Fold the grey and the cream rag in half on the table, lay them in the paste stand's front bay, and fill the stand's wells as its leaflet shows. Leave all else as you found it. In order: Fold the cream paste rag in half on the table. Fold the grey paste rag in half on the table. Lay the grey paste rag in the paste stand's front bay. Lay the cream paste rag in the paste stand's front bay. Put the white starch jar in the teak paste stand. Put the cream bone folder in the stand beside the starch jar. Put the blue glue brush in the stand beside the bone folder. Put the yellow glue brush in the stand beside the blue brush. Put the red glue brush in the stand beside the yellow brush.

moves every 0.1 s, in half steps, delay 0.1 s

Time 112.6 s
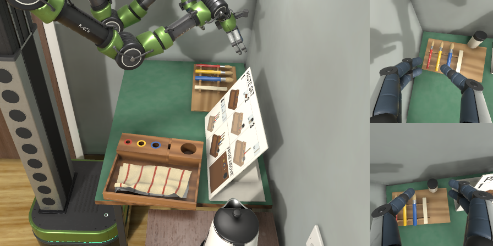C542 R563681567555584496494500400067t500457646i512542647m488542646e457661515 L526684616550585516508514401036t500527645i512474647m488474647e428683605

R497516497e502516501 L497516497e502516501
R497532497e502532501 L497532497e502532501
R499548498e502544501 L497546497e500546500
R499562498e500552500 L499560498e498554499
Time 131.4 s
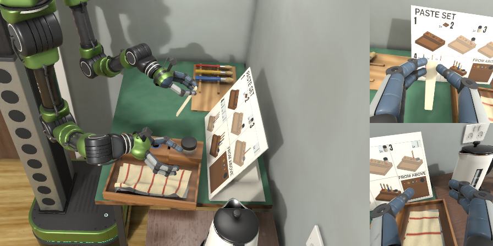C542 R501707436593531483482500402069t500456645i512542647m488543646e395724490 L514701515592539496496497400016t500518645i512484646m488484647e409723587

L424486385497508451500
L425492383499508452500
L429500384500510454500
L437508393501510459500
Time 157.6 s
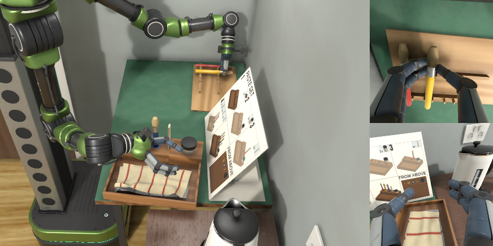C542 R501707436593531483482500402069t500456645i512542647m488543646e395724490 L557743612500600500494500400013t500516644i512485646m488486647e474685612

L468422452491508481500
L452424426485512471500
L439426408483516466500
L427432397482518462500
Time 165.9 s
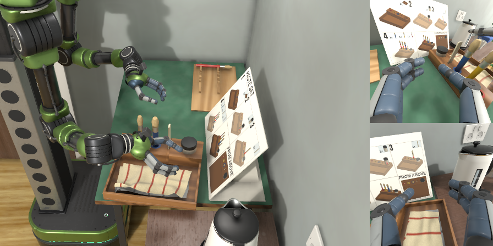C542 R501707436593531483482500402069t500456645i512542647m488543646e395724490 L485717525574530439439490421028t500523645i512478647m488478646e378721606

L594506609518476532500
L594506609518476532500
L594504607518478532500
L594504607518478532500
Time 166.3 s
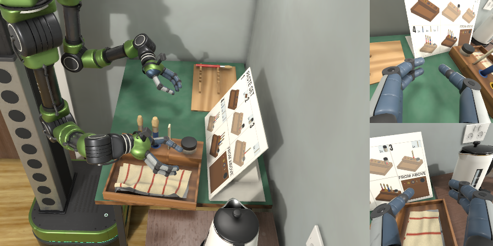C542 R501707436593531483482500402069t500456645i512542647m488543646e395724490 L498718540573546450450488414028t500523645i512478647m488478646e388723599

L594504609518478532500
L594504609520478533500
L592504609520478533500
L591502611520478533500
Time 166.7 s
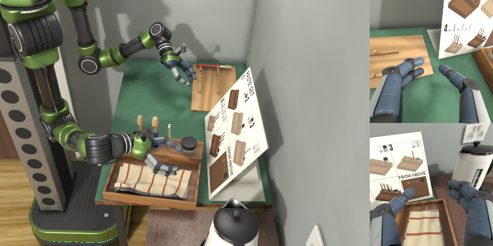C542 R501707436593532483482500402069t500456645i512542647m488543646e395724490 L516720560567565466464489407028t500523645i512478647m488478646e407724597

L590502610519478535500
L590502610519480535500
L589504612521480537500
L587504614521480537500
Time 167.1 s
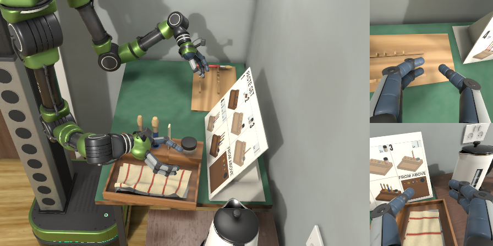C542 R501707436593531483482500402069t500456645i512542647m488543646e395724490 L531721578557580481476493403028t500523645i512478647m488478646e428719600

L584504615521480537500
L580506616520482539500
L573506616522482539500
L566508614522484541500
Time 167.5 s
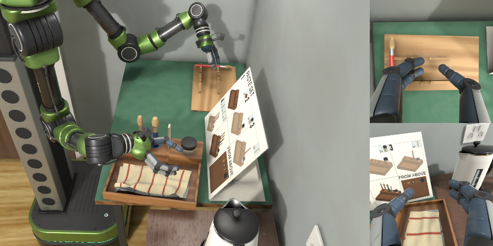C542 R501707436593531483482500402069t500456645i512542647m488543646e395724490 L545723597539592495488500401028t500523645i512478647m488478646e448710605

L558510612524488542500
L549514605524492542500
L539520598522494539500
L525532574516496532500
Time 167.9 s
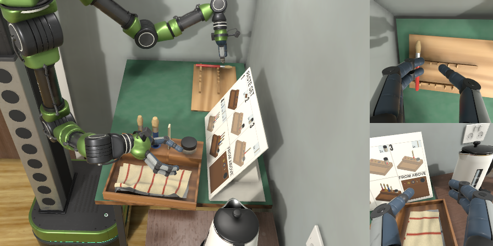C542 R501707436593531483482500402069t500456645i512542647m488543646e395724490 L554725613519598508493509401028t500523645i512478647m488478646e466694611

L512542545509498519500
L502534521
L498520508503500503500
hold
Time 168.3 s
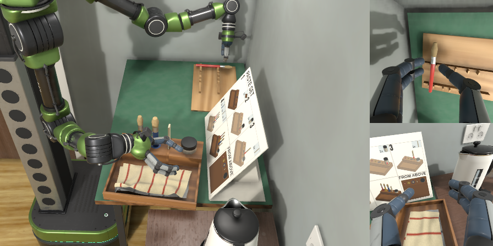C542 R501707436593531483482500402069t500456645i512542647m488543646e395724490 L558731625502599516493516402028t500523645i512478647m488478646e474684614

hold
hold
hold
hold
hold
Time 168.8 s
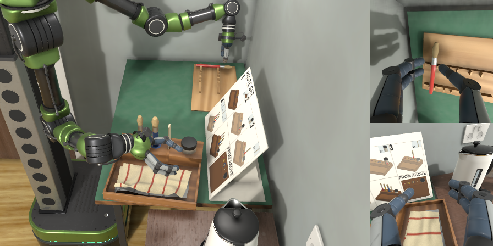C542 R501707436593531483482500402069t500456645i512542647m488543646e395724490 L558733626501599517493517402028t500523645i512478647m488478646e474684614

L499498498
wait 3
L498516499
L498534501
L496548501500498500500
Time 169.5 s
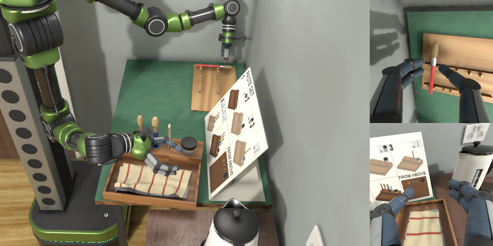C542 R501707436593531483482500402069t500456645i512542647m488543646e395724490 L558733625501599517493517402028t500523645i512478647m488478646e475683614

L498552501
L498548501
L498542499
L498526499
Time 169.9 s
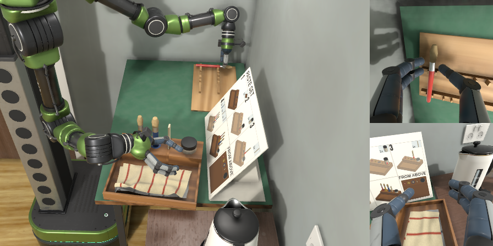C542 R501707436593531483482500402069t500456645i512542647m488543646e395724490 L558741626501599517494517402028t500523645i512478647m488478646e474684614

hold
L496504499
Lt500496500i500504500m500504500
Lt500495500i500505500
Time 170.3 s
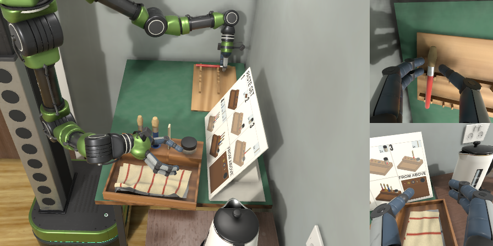C542 R501707436593531483482500402069t500456645i512542647m488543646e395724490 L558745626501599517494517402028t500523645i512478647m488478646e474684614

Lt500495500i500505500m500504500
Lt500495500i500505500m500504500
Lt500495500i500505500m500504500
Lt500495500i500505500m500504500
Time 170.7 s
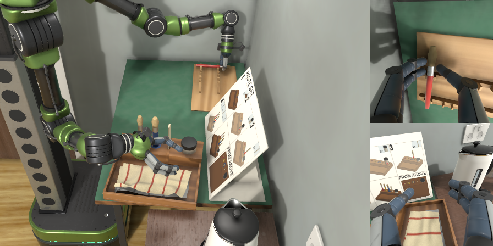C542 R501707436593531483482500402069t500456645i512542647m488543646e395724490 L558745626501599517494517402018t500518645i512483647m488482646e474684614

Lt500495500i500505500m500504500
Lt500501500i500501500m500504500
Lm500502500
Lt500491496i500508497m500505498
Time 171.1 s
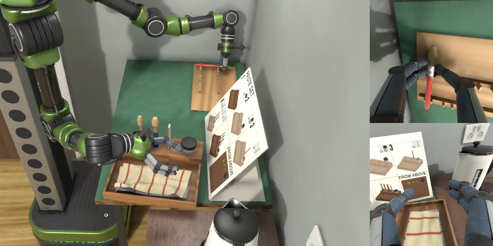C542 R501707436593531483482500402069t500456645i512542647m488543646e395724490 L558745626501599517494517402012t500515646i512486648m488485647e474684614

Lt500482493i500513495m500510496
Lt500477489i500518492m500515493
hold
Lt500480490i500518492
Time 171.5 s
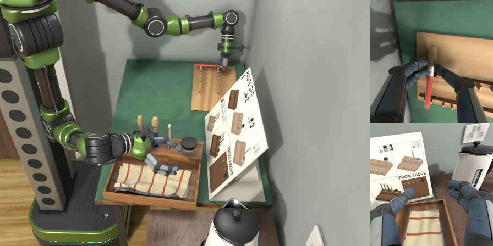C542 R501707436593531483482500402069t500456645i512542647m488543646e395724490 L558745626501599517494517402009t500513645i512486647m488487646e474684614

hold
hold
L496474499
L494450492499502498500
L483430470494504490500
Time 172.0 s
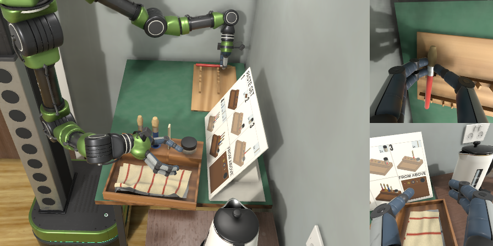C542 R501707436593531483482500402069t500456645i512542647m488543646e395724490 L558743625501599517494517402008t500512645i512487647m488487646e474685614

L470424444489506480500
L452426418483508472500
L439428400481510465500
L427434390479512463500
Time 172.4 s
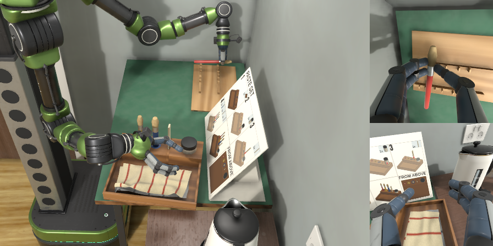C542 R501707436593531483482500402069t500456645i512542647m488543646e395724490 L554732616513599511493512401008t500512645i512487647m488487646e467693611

L422440385479514463500
L418446384479516465500
L416450383479518465500
L414452384479518465500
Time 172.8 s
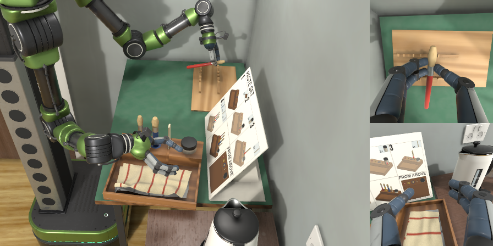C542 R501707436593531483482500402069t500456645i512542647m488543646e395724490 L544723600531595500487504401008t500512645i512487647m488487646e452707605

L412456384479518465500
L412458386479520465500
L410460385479520465500
L409462387481520465500
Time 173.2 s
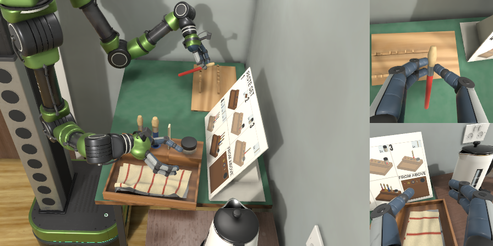C542 R501707436593531483482500402069t500456645i512542647m488543646e395724490 L529715579551585484476496403008t500512645i512487647m488487646e436716600

L409464387480520467500
L409466389480520467500t500481491m500516493
L406468391480520467500
L406468391480522467500
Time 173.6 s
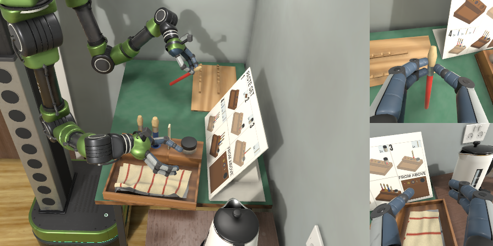C542 R501707436593531483482500402069t500456645i512542647m488543646e395724490 L515709560563572470465491407008t500512645i512487647m488487646e419722597

L406470391480522467500
L406472391480522467500
L406474393480522467500
L404474392480522467500
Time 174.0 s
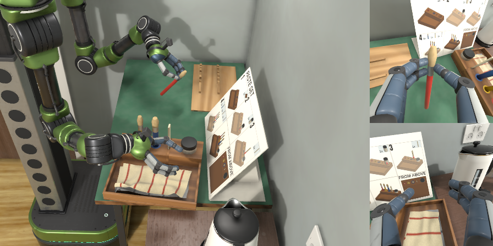C542 R501707436593531483482500402069t500456645i512542647m488543646e395724490 L500704541570555455452490413008t500512645i512487647m488487646e402724596

L404476392480522467500
L404480392480522469500
L404482392480522469500
L404486392480522469500
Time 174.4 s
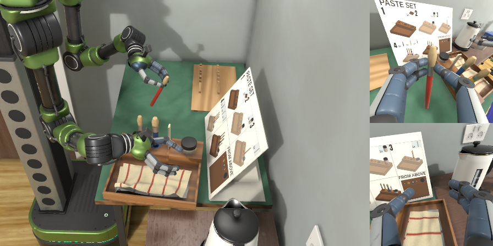C542 R501707436593531483482500402069t500456645i512542647m488543646e395724490 L487700525572539443442490419008t500512645i512487647m488487646e389723602

L404490390480524467500
L405494388482522468500
L405498388482522468500
L406502391483520470500
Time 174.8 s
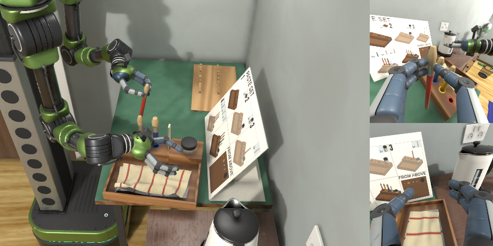C542 R501707436593531483482500402069t500456645i512542647m488543646e395724490 L470698505570518430430494429008t500512645i512487647m488487646e384722610

L413510397485518473500
L435522421488514478500
L458534449492510485500
L478528475
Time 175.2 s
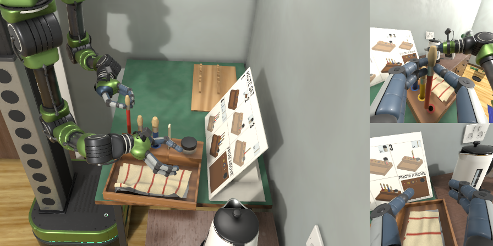C542 R501707436593532483482500402069t500456645i512542647m488543646e395724490 L458698490565504424424499435008t500512645i512487647m488487646e389722613

hold
Lt500482492i500519492
L498502499
hold
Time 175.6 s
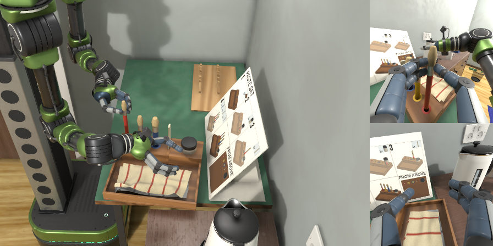C542 R501707436593531483482500402069t500456645i512542647m488543646e395724490 L455702487563500423423500437008t500512645i512487647m488487646e389722613

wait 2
L499500502
L499504502
L502508501498500501500
L502512501
L502512501496500501500
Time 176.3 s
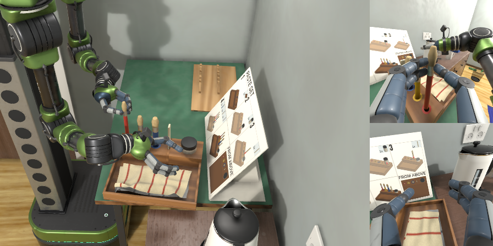C542 R501707436593531483482500402069t500456645i512542647m488543646e395724490 L455703487563500422422500437009t500513645i512487647m488487646e389722613

L500514500
L498514499m500517492
L498514501500500500500
L498514501
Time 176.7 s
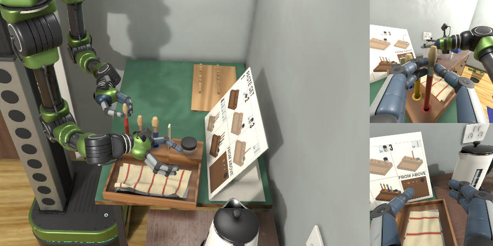C542 R501707436593531483482500402069t500456645i512542647m488543646e395724490 L456705487563499422422498437008t500513645i512487647m488487646e389722613

hold
hold
hold
hold
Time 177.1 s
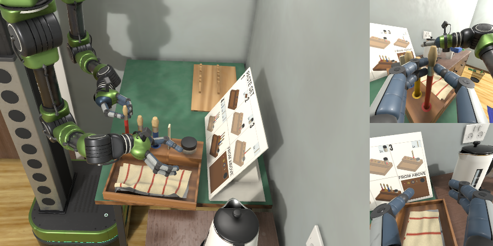C542 R501707436593531483482500402069t500456645i512542647m488543646e395724490 L456707487563499422422498437008t500513645i512487647m488487646e389722613

hold
hold
hold
L497500503
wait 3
L500518500
L500538500
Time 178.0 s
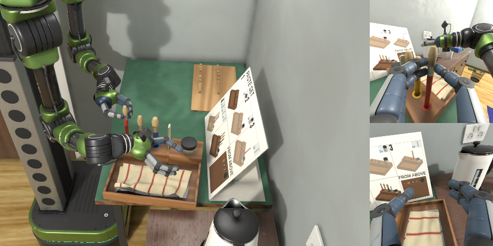C542 R501707436593531483482500402069t500456645i512542647m488543646e395724490 L456707487563499422422498437008t500513645i512487647m488487646e389722614

L500552500
L498552501t500486494i500514494m500513494
L498536501t500495498i500505498m500504498
Lt500501500i500499500m500499500
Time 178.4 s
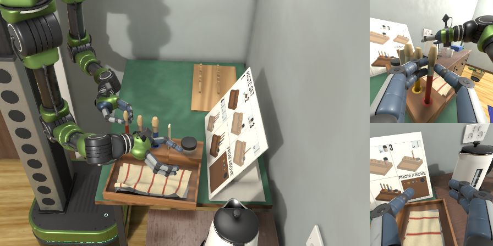C542 R501707436593532483482500402069t500456645i512542647m488543646e395724490 L456714487563499422422498437009t500513645i512487647m488487646e388722614

Lt500502500i500498500m500498500
Lt500503500i500497500m500497500
Lt500504500i500496500m500496500
Lt500510500i500491500m500491500
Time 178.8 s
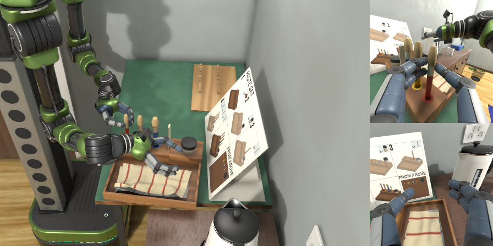C542 R501707436593531483482500402069t500456645i512542647m488543646e395724490 L456716487563499422422498437014t500515645i512485647m488485646e388722614

Lm500493500
Lt500506500
hold
hold
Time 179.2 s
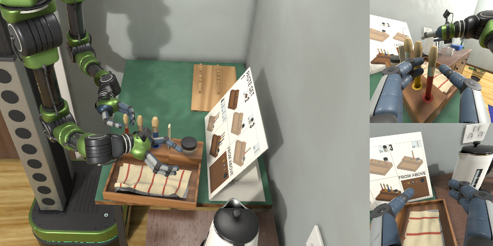C542 R501707436593531483482500402069t500456645i512542647m488543646e395724490 L456716487563499422422498437030t500524645i512477647m488477646e388722614

hold
hold
L485496517
L472494534499500502500t500504500i500496499m500495500
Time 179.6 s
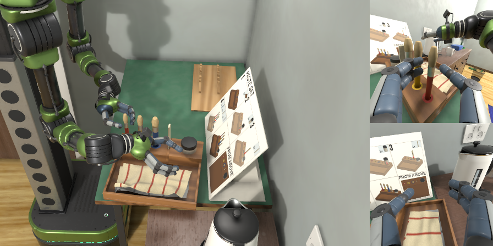C542 R501707436593531483482500402069t500456645i512542647m488543646e395724490 L456716487563499422422498437031t500525645i512476647m488477646e388722614

L465488552t500510500i500490499m500489500
L464482569t500510500
L474470586
L482460601i500497500
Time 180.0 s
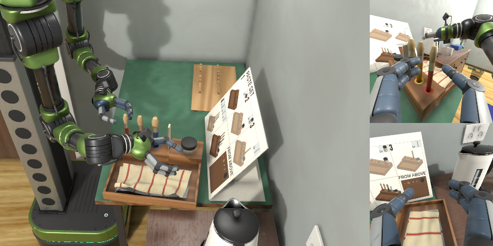C542 R501707436593531483482500402069t500456645i512542647m488543646e395724490 L451715494563500422422497437046t500532645i512469646m488469646e384719621

L490452611
L491450612
L494456596
L494466573
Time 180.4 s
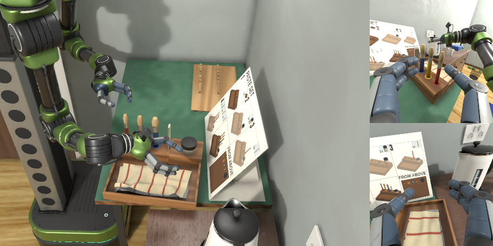C542 R501707436593531483482500402069t500456645i512542647m488543646e395724490 L449708511563500422422497437052t500535645i512466646m488466646e370713629

L498480545
hold
L500496508
hold
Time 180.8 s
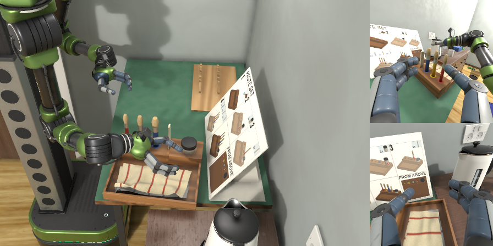C542 R501707436593531483482500402069t500456645i512542647m488543646e395724490 L449704520563500422422497437052t500535645i512466646m488466646e360709628

hold
hold
hold
hold
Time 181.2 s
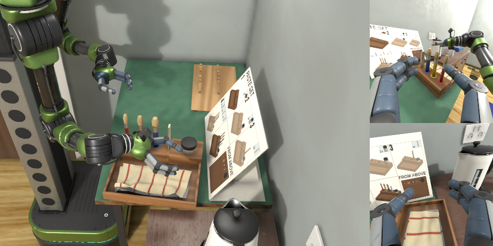C542 R501707436593531483482500402069t500456645i512542647m488543646e395724490 L449704521563500422422497437052t500535645i512466646m488466646e359709628

hold
hold
hold
hold
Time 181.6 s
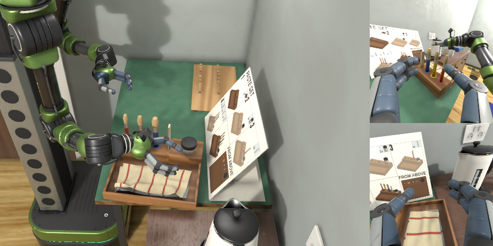C542 R501707436593531483482500402069t500456645i512542647m488543646e395724490 L449704521563500422423497437052t500535645i512466646m488466646e359709628

done
